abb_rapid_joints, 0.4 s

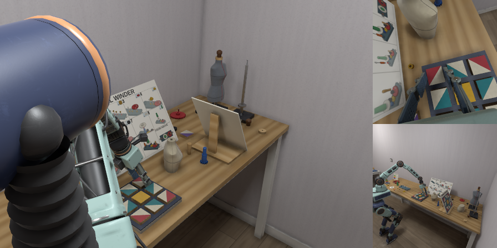R joints 22 48 -20 89 -9 30 60, 492 -435 45, 3 -41 -91, -100 -7 0, 51. Torso joints 304. Base. Camera -307 223 832, 58 -66 -48, -74 -67 3
MoveAbsJ [21.6,47.9,-19.9,88.9,-8.8,30.2,59.8], vmax, fine, tool0;
g_MoveTo 50.7;
Set_torso [304.1];
Set_base [0.0,0.0,0.0];

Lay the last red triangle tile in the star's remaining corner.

MoveAbsJ [21.6,46.9,-19.9,88.9,-8.8,31.1,59.4], vmax, fine, tool0;
g_MoveTo 50.8;
Set_base [0.0,-0.2,0.0];
